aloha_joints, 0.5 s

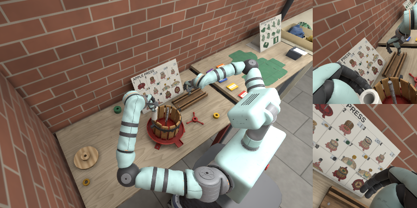R joints 105 70 -92 116 92 -93 125, 531 -215 242, 0 0 -100, 92 -39 0, 40, tips 13 13 104, 17 66 106, 4 65 105. L joints 77 61 -24 99 137 -104 58, 478 140 409, -29 -33 -90, -75 66 0, 25, tips 13 -20 104, 18 -57 105, 4 -57 105. Torso joints 220. Base. Camera 79 527 1092, 46 -46 -76, -68 -73 3
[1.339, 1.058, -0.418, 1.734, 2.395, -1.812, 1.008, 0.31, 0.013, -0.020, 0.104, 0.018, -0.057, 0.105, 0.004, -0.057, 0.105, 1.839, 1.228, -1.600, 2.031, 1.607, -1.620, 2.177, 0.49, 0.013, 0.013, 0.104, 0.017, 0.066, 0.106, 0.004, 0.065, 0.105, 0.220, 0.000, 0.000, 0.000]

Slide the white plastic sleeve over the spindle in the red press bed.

[1.335, 1.060, -0.415, 1.732, 2.397, -1.812, 1.003, 0.13, 0.014, -0.032, 0.101, 0.017, -0.050, 0.103, 0.004, -0.053, 0.103, 1.841, 1.222, -1.601, 2.028, 1.610, -1.624, 2.180, 0.49, 0.013, 0.013, 0.104, 0.017, 0.066, 0.106, 0.004, 0.065, 0.105, 0.220, 0.001, 0.021, -0.068]
